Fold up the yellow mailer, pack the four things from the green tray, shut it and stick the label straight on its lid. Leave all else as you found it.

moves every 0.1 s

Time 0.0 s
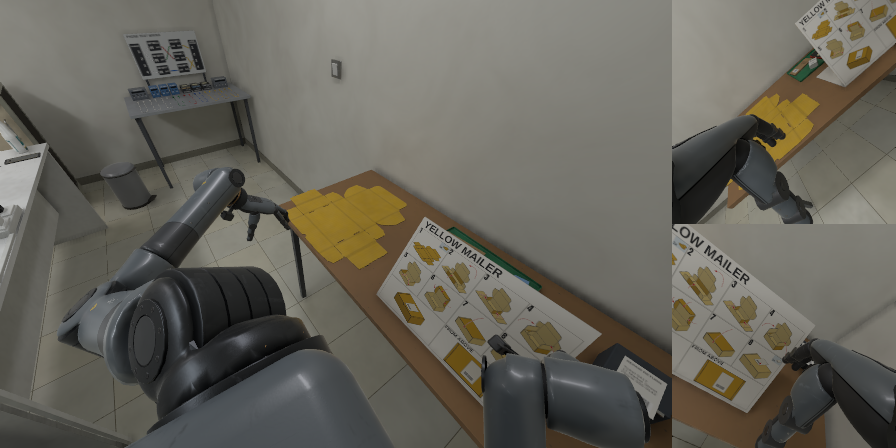C541 R586628287500600499586500551096t517487622i529606624m506607625r482607621e539625202 L446637396500600501414501449096t517513622i529394624m506393625r482393621e414591298 E560541

Lr500501500
L510499498t500495502i499506501m500506500r501506500
L525498495t500489502i499511501m500512500r501512500
L539496492i499511501m500512500r501512500
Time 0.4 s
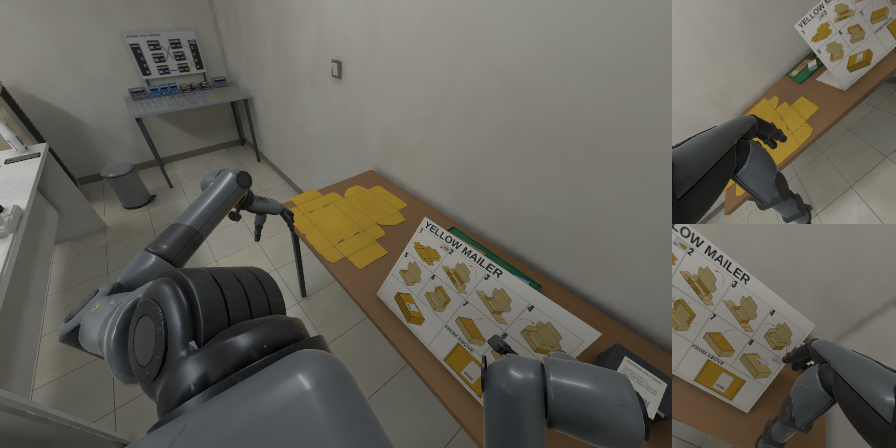C541 R586628287500600499586500551096t517487622i529606624m506607625r482607621e539625202 L453636395500600500414500449087t517506624i528403625m506401625r483402621e415591298 E560541

L546495490t500489500i499512500m500512500r501512500
L550495489t500490500i499512500m500512500r501512500
L551495489t500490500i499511500m500512500r501512500
L551495488t500490500i500504500m500505500r500505500
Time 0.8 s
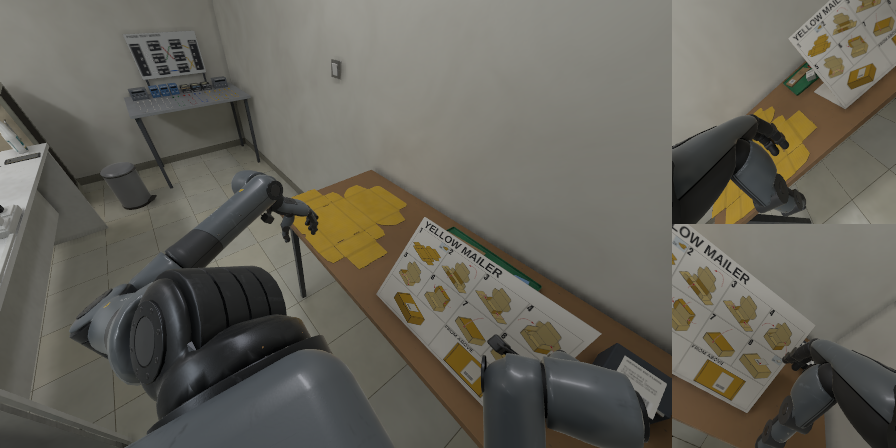C541 R586628287500600499586500551096t517487622i529606624m506607625r482607621e539625202 L474634391500600500414500449062t517494624i527416625m506415625r484416621e416594299 E560541

L550496487t500496500i500504500m500505500r500504500
L550496486500499500500t500497500r500502500
L549496483t500501500i500501500m500501500
L548496479t500491500i500505500m500502500
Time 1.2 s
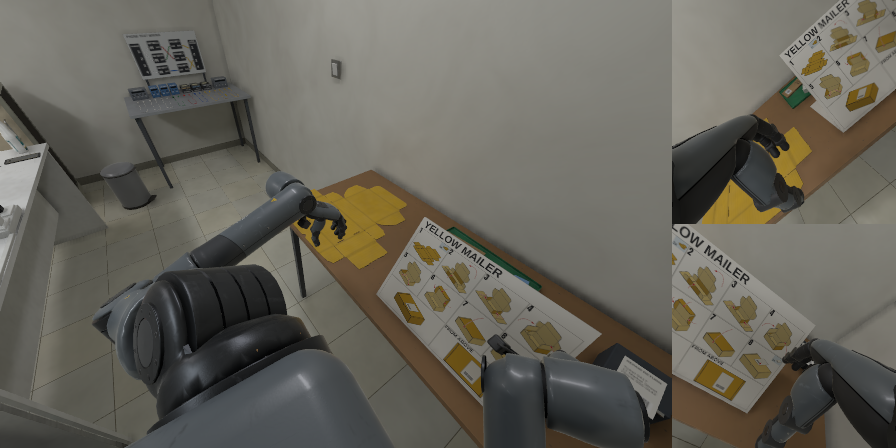C541 R586628287500600499586500551096t517487622i529606624m506607625r482607621e539625202 L495632384500600500414500448056t517490624i527418625m506418625r484418621e420596303 E560541

L547497476t500499500i500501500m500501500
L545498474t500495500i500504500m500503500
L543498471t500502500i500498500m500501500
L541498468m500499500
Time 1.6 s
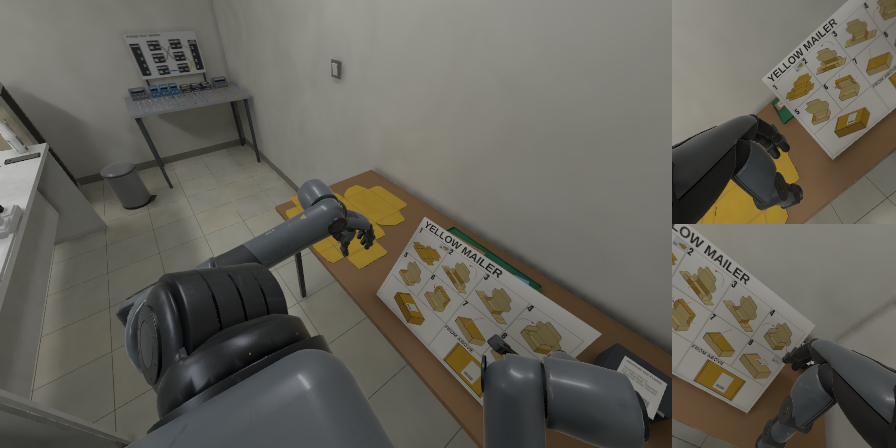C541 R586628287500600499586500551096t517487622i529606624m506607625r482607621e539625202 L515631373500600500414500448050t517486624i527420625m506420625r484418621e424599306 E560541

L539499465i500498500m500499500
L537499463
L536500462
L534500462
